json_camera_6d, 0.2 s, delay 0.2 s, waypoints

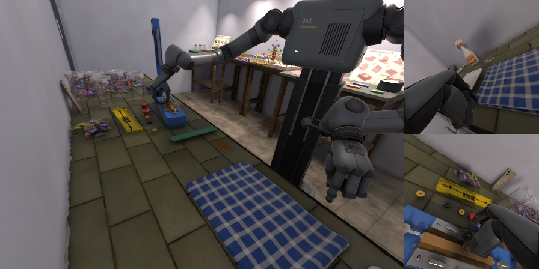R -196 -169 909, 12 83 55, -98 20 -8, 14, tips 17 25 124, 25 68 125, 6 44 75, -13 40 67. L 303 144 423, -14 97 19, 29 -14 95, 0, tips 24 -44 81, 24 -47 124, 6 -44 75, -13 -41 67. Base. Camera 395, 4 -86 -50
{"right": {"position": [-0.196, -0.169, 0.909], "rotation": [0.173, 0.527, -0.832, -0.977, 0.198, -0.077], "gripper": 0.014, "thumb": [0.017, 0.025, 0.124], "index": [0.025, 0.068, 0.125], "middle": [0.006, 0.044, 0.075], "ring": [-0.013, 0.040, 0.067]}, "left": {"position": [0.303, 0.144, 0.423], "rotation": [-0.946, -0.191, 0.263, 0.292, -0.141, 0.946], "gripper": 0.000, "thumb": [0.024, -0.044, 0.081], "index": [0.024, -0.047, 0.124], "middle": [0.006, -0.044, 0.075], "ring": [-0.013, -0.041, 0.067]}, "base": [0.000, 0.000, 0.000]}

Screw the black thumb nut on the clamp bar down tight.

{"right": {"position": [-0.185, -0.168, 0.908], "rotation": [0.190, 0.526, -0.829, -0.974, 0.206, -0.093], "gripper": 0.014, "thumb": [0.016, 0.025, 0.123], "index": [0.025, 0.068, 0.125], "middle": [0.006, 0.044, 0.075], "ring": [-0.013, 0.040, 0.067]}, "left": {"position": [0.303, 0.144, 0.423], "rotation": [-0.946, -0.191, 0.263, 0.291, -0.139, 0.946], "gripper": 0.000, "thumb": [0.024, -0.044, 0.081], "index": [0.023, -0.047, 0.124], "middle": [0.006, -0.044, 0.075], "ring": [-0.013, -0.041, 0.067]}, "base": [0.000, 0.000, 0.000]}
